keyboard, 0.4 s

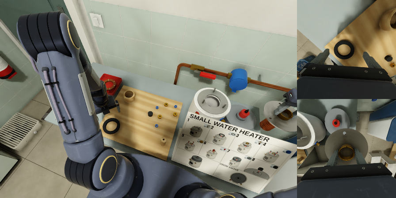R 557 526 288, 0 100 0, 96 0 -28, 50. L -221 706 381, 0 100 1, 90 0 43, 110. Base. Head 20 56. Camera 811, 0 83 56, 100 0 0

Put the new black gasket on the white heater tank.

R> x13 L> d5 f35 s26
